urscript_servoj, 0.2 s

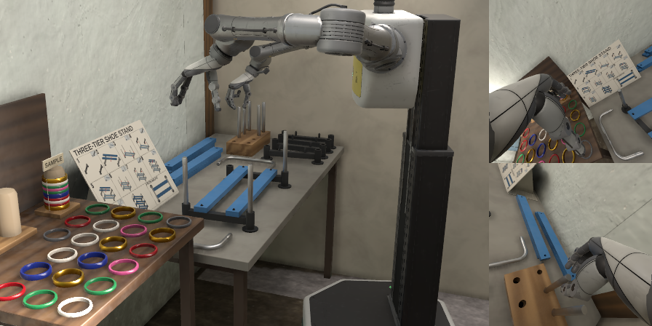R joints 21 83 -36 73 114 -42 -42, 556 -692 202, 0 0 -100, 94 34 0, 32, tips 15 26 134, 25 74 135, 7 75 135, -11 43 71. L joints 72 90 -67 109 -97 50 -151, 595 320 434, 7 -2 -100, -97 25 -7, 104, tips 9 10 133, 25 -112 135, 6 -113 135, -11 -113 131. Torso joints 742. Base. Camera 356 2009 809, 6 -95 -31, -100 -7 0
servoj([0.3708, 1.4555, -0.6300, 1.2706, 1.9972, -0.7417, -0.7287]) # right
rq_move(176) # right
set_thumb([0.015, 0.026, 0.134]) # right
set_index([0.025, 0.074, 0.135]) # right
set_middle([0.007, 0.075, 0.135]) # right
set_ring([-0.011, 0.043, 0.071]) # right
servoj([1.2619, 1.5706, -1.1655, 1.9093, -1.6973, 0.8719, -2.6406]) # left
rq_move(0) # left
set_thumb([0.009, 0.010, 0.133]) # left
set_index([0.025, -0.112, 0.135]) # left
set_middle([0.006, -0.113, 0.135]) # left
set_ring([-0.011, -0.113, 0.131]) # left
set_torso([0.742])
set_base([0.000, 0.000, 0.0000])

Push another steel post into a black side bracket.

servoj([0.3618, 1.3905, -0.6280, 1.2143, 1.9769, -0.7278, -0.7712]) # right
set_base([0.000, 0.000, -0.0001])
